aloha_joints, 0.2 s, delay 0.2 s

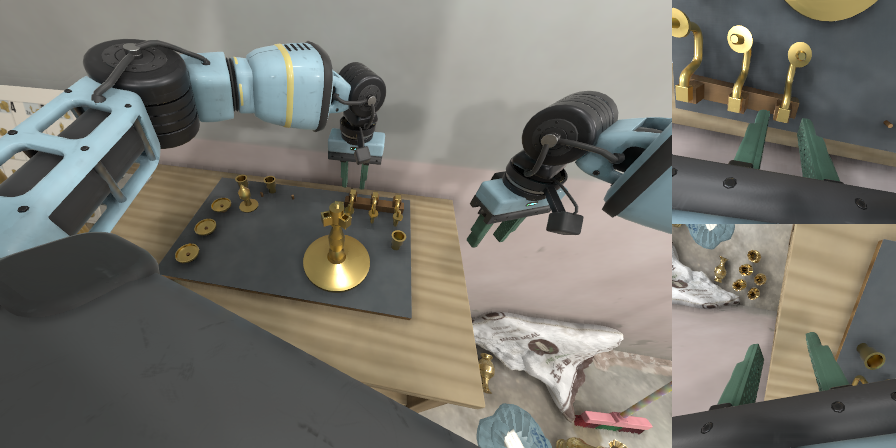R joints 121 22 -97 85 -83 86 -157, 542 -92 127, -1 0 -100, -63 78 0, 45. L joints 122 28 -106 72 -80 80 -121, 608 197 98, 0 0 -100, -27 96 0, 30. Torso joints 428. Base. Head 26 50. Camera 172 33 493, 58 28 -76, 43 -90 0
[2.129, 0.481, -1.859, 1.259, -1.391, 1.393, -2.119, 0.28, 2.105, 0.385, -1.689, 1.483, -1.455, 1.510, -2.732, 0.41, 0.428, 0.000, 0.000, 0.000, 0.449, 0.869]

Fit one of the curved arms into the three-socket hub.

[2.103, 0.480, -1.902, 1.269, -1.409, 1.316, -2.109, 0.28, 2.105, 0.386, -1.689, 1.484, -1.455, 1.510, -2.732, 0.41, 0.428, 0.000, 0.000, 0.000, 0.448, 0.869]
